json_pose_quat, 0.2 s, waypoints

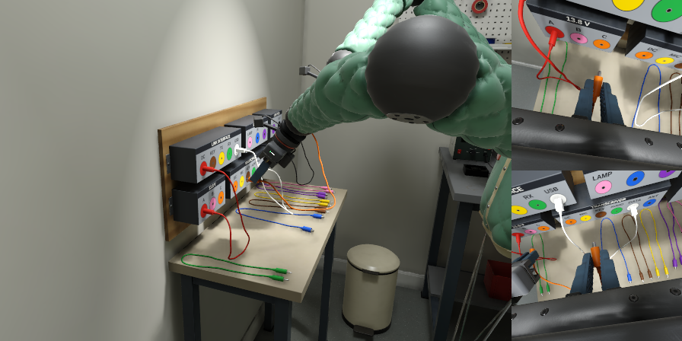R 710 35 1114, 58 0 -81, 0 -100 1, 12. L 767 219 998, 58 0 -81, 1 -100 1, 12. Base. Camera 424 1116 1321, 34 -89 -30, -93 -36 1
{"right": {"position": [0.710, 0.035, 1.114], "rotation": [0.003, 0.952, 0.002, 0.306], "gripper": 0.012}, "left": {"position": [0.767, 0.219, 0.998], "rotation": [0.002, 0.952, 0.004, 0.306], "gripper": 0.012}, "base": [0.000, 0.000, 0.000]}

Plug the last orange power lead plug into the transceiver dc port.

{"right": {"position": [0.735, 0.034, 1.108], "rotation": [0.002, 0.952, 0.002, 0.306], "gripper": 0.000}, "left": {"position": [0.799, 0.218, 0.951], "rotation": [0.003, 0.952, 0.002, 0.306], "gripper": 0.000}, "base": [0.000, 0.000, -0.001]}
